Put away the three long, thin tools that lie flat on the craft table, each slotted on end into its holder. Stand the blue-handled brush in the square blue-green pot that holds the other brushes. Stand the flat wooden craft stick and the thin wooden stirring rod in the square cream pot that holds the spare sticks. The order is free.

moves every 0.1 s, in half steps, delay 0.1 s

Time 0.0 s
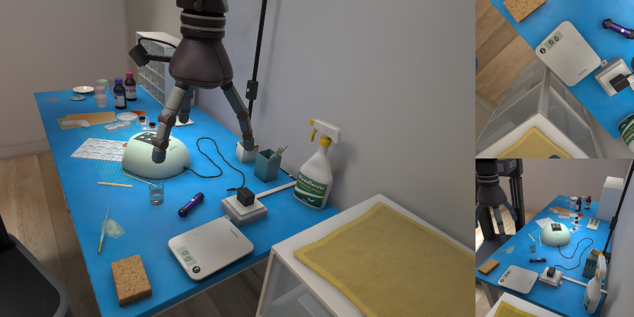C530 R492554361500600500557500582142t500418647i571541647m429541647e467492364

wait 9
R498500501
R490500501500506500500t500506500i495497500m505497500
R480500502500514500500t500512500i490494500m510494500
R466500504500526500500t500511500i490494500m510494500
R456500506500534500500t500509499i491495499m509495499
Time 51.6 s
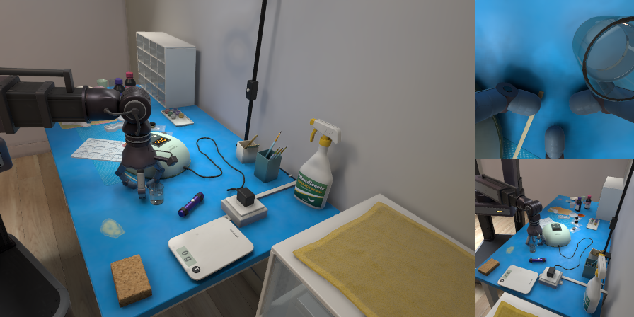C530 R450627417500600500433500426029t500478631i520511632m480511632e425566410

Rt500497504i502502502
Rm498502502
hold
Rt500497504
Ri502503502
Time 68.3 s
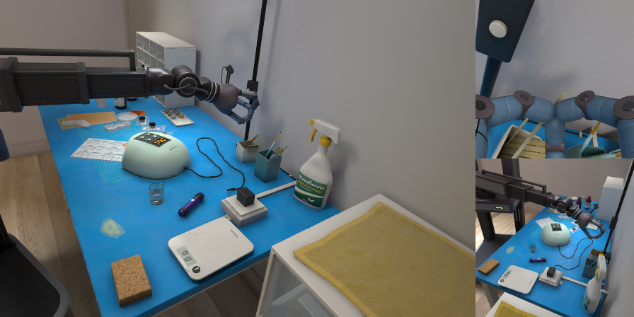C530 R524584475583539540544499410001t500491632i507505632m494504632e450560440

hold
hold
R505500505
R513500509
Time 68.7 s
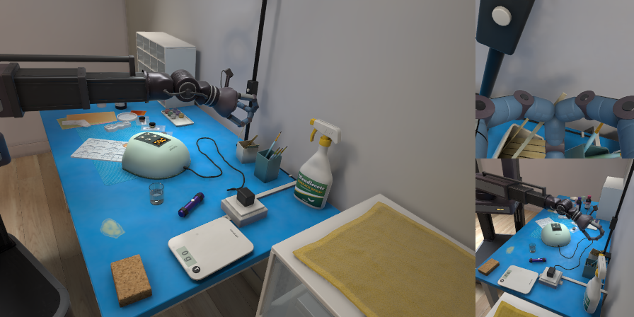C530 R524585475583538540544499410001t500491632i507505632m494504632e449562440

R520500513
R523500514
R520500513
R515500510
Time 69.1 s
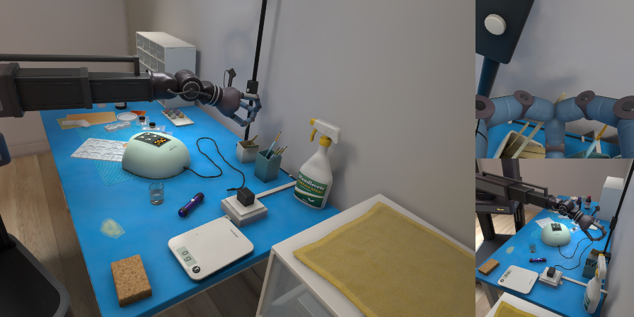C530 R526585477583538540544499410001t500491632i507505632m494504632e452562442

R510500505
R505500503
hold
hold
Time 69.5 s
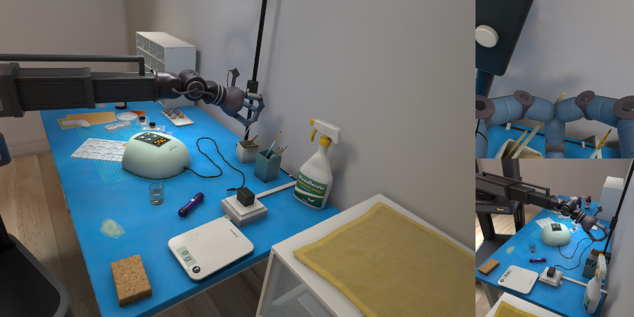C530 R528585478583538540544499410001t500491632i507505632m494504632e454562443

hold
R500510500e502510499
R500526500e502526499
R500546500e502542499
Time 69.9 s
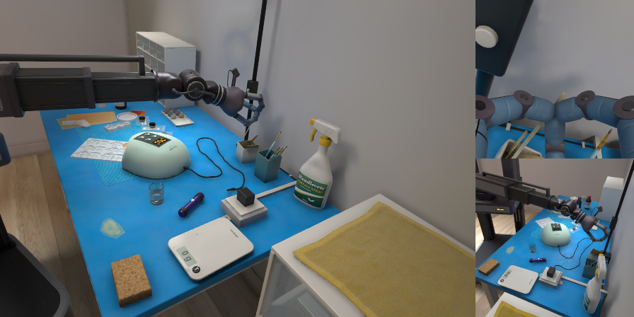C530 R528585478583538540544499410001t500491632i507505632m494504632e454562443

R500560500e502554499
R500566500e502558499
R500562500e502558499
R500548500e499550498
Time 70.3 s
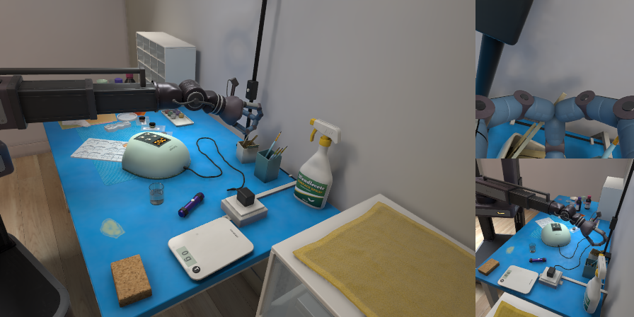C530 R528594478583539540544499410001t500491632i507505632m494504632e455570443

hold
hold
hold
hold
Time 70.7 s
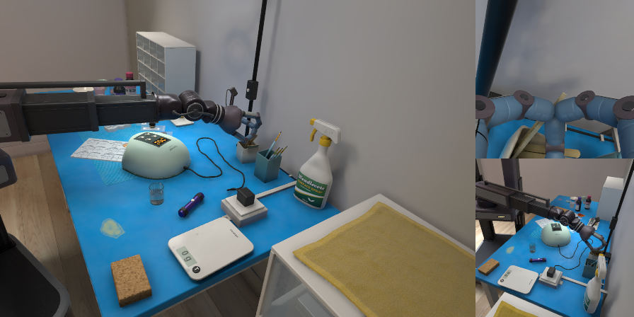C530 R528600478583538540544499410001t500491632i507505632m494504632e454576443

hold
Rt500500499i499499498m500500498
Rt500496500i504502500m496502500
Rt500493501i507503501m493504501
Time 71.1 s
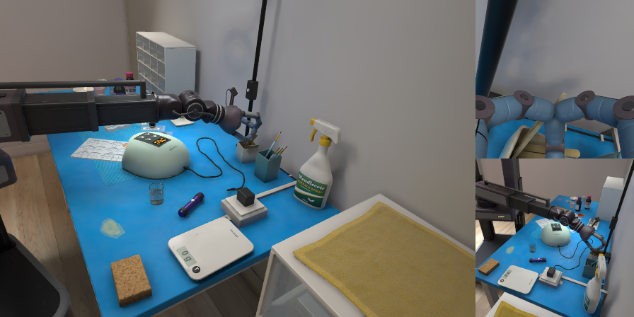C530 R528600478583538540544499410001t500491632i507505632m493504632e454576443

Rm493504501
hold
Rt500499500m498501500
hold
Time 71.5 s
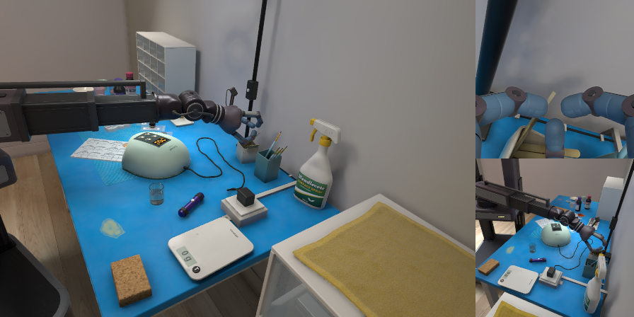C530 R528600478583538540544499410015t500484633i513507633m486508632e454576443

hold
hold
hold
hold
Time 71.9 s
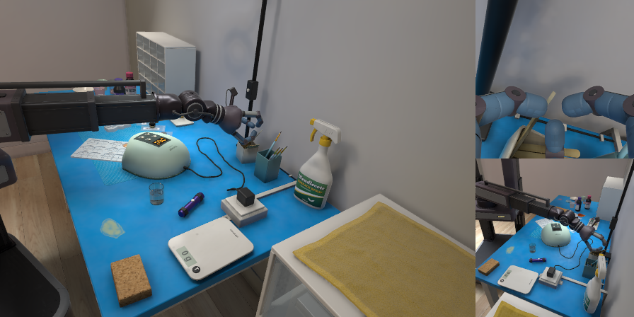C530 R528600478583538540544499410016t500484633i514508633m486508632e454576443

R498500499
R492500494
R482500488
R472500481
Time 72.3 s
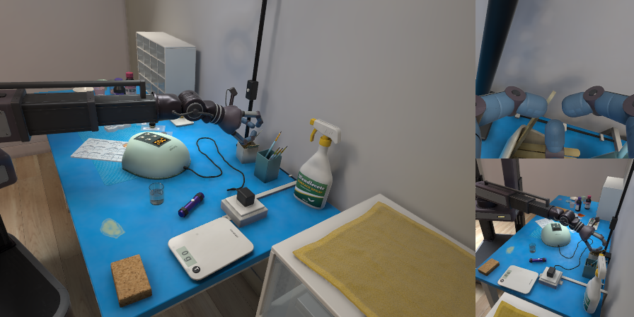C530 R528600478583538540544499410016t500484633i514508633m486508632e454576443

R464500475
R463500473
R466500476
R474500482
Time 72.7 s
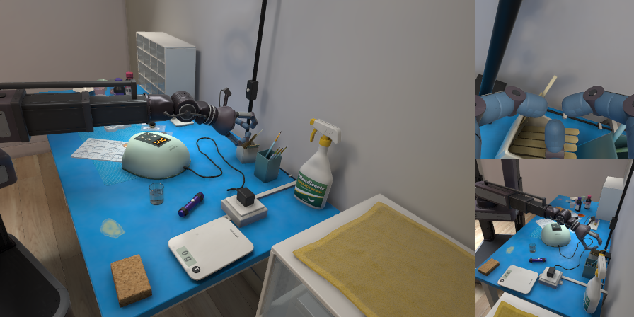C530 R523600474583538540544499410016t500484633i514508633m486508632e449576440

R482500488
R490500493
hold
hold
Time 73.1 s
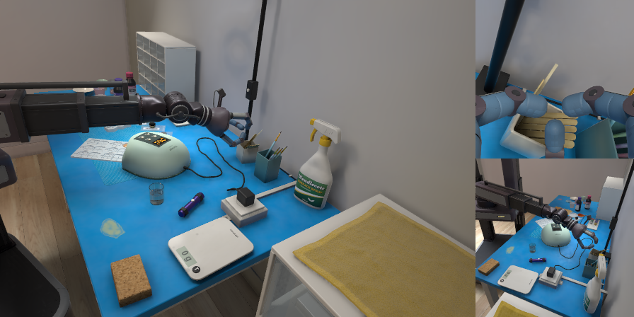C530 R519600472583538540544499410016t500484633i514508633m486508632e445576437

hold
hold
R500494500
R500482500e502480499
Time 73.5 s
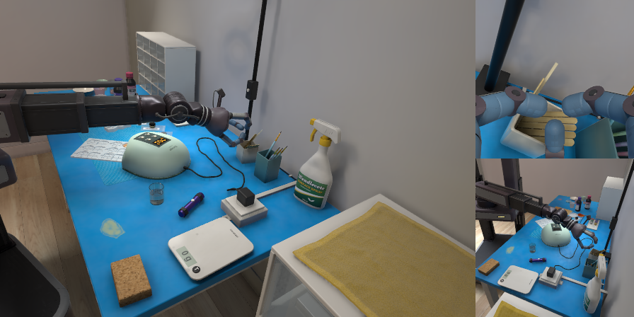C530 R519600472583538540544499410016t500484633i514508633m486508632e445576437

R500462500e500466500
R500444500e499452498
R500432500e498444499
R500432500e499442498
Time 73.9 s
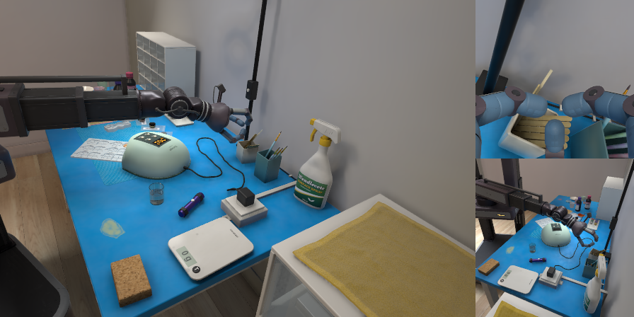C530 R519595472583538540544499410016t500484633i514508633m486508632e445572437

R500436500e499442498
R500446500e502442499
R500464500e502458499
hold
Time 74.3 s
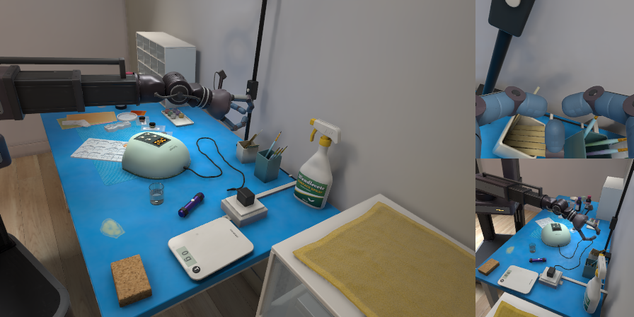C530 R519585472584538540544499410016t500484633i514508633m486508632e445562437

hold
hold
hold
hold
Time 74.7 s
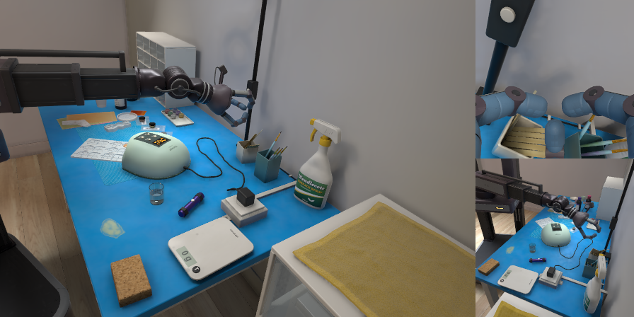C530 R519583472583538540544499410016t500484633i514508633m486508632e445559437

hold
hold
hold
hold
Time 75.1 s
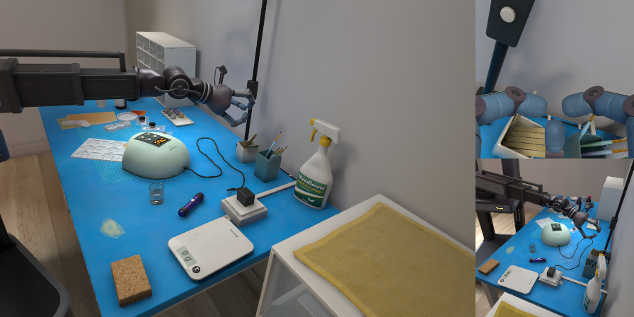C530 R519583472583538540544499410016t500484633i514508633m486508632e445559437

hold
hold
hold
hold
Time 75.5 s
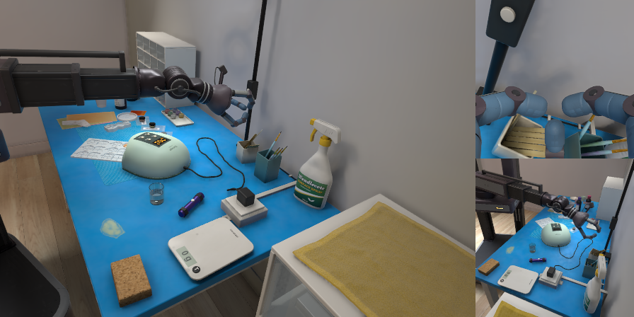C530 R519583472583538540544499410016t500484633i514508633m486508632e445559437

done
